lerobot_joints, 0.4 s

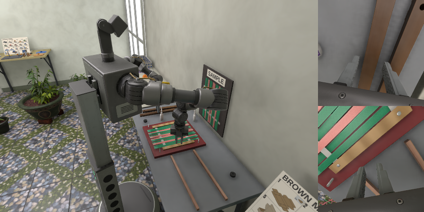R joints 81 34 -123 126 -62 -27 -49, 345 -244 93, 1 0 -100, 72 -69 0, 21. L joints 78 27 -118 86 -55 -9 130, 505 245 37, 0 0 -100, 33 94 0, 46. Torso joints 930. Base. Camera -263 -936 908, 48 72 -51, 82 -57 -3
{"right_j1.pos": 81.4, "right_j2.pos": 34.4, "right_j3.pos": -122.6, "right_j4.pos": 126.2, "right_j5.pos": -62.2, "right_j6.pos": -27.4, "right_j7.pos": -49.4, "right_grip.pos": 19, "left_j1.pos": 77.6, "left_j2.pos": 27.3, "left_j3.pos": -118.2, "left_j4.pos": 86.2, "left_j5.pos": -55.4, "left_j6.pos": -8.8, "left_j7.pos": 129.5, "left_grip.pos": 41, "t1.pos": 930.4, "forward.pos": 0.0, "left.pos": 0.0, "turn_left.pos": 0.0}

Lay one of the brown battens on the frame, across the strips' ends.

{"right_j1.pos": 81.4, "right_j2.pos": 34.4, "right_j3.pos": -122.6, "right_j4.pos": 126.2, "right_j5.pos": -62.2, "right_j6.pos": -27.4, "right_j7.pos": -49.4, "right_grip.pos": 19, "left_j1.pos": 75.3, "left_j2.pos": 26.3, "left_j3.pos": -118.4, "left_j4.pos": 83.0, "left_j5.pos": -53.7, "left_j6.pos": -9.1, "left_j7.pos": 127.7, "left_grip.pos": 41, "t1.pos": 930.5, "forward.pos": -0.1, "left.pos": 0.0, "turn_left.pos": 0.0}
